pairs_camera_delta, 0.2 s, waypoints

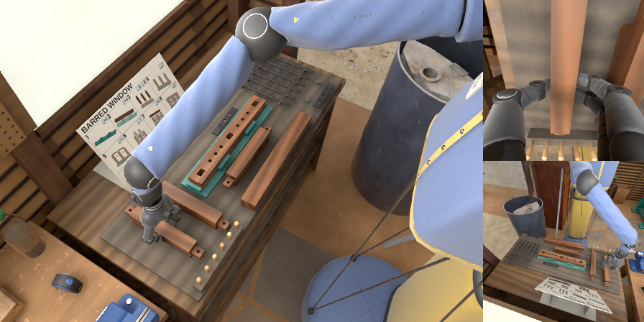R -248 217 1262, 0 56 83, 52 -71 48, 38, tips 0 -31 176, 15 29 178, -15 29 178. Base. Camera 1239, 0 -56 -83

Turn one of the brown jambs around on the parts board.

position x=+0 y=+0 z=+1 grip=-15 thumb thumb_x=+0 thumb_y=+9 thumb_z=-3 index index_x=+0 index_y=-7 index_z=-2 middle middle_x=+0 middle_y=-7 middle_z=-2 | base forward=+0 left=+0 turn_left=+0.0
